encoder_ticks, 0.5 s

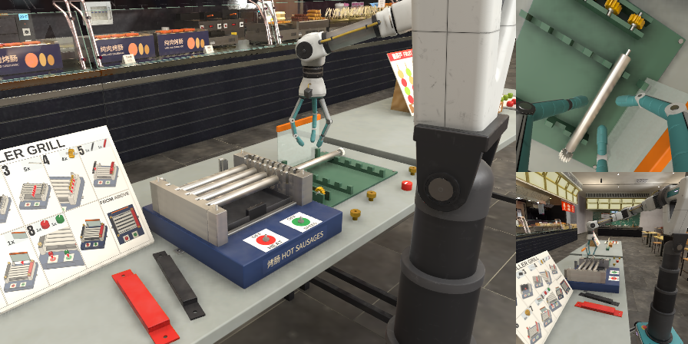R joints 66 63 -85 79 83 -71 25, 556 -535 886, 0 1 -100, 99 -14 -1, 46, tips 0 -29 200, 25 15 199, -25 15 199. Torso joints 489. Base. Camera -140 641 1326, 57 -73 -37, -80 -61 -2
2797,2768,1079,2945,2987,1235,2328,46,0,-29,200,25,15,199,-25,15,199,489,0,0,2048

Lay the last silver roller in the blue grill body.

2746,2698,1055,2780,3009,1322,2236,46,0,-28,200,25,15,199,-25,14,199,490,0,0,2048
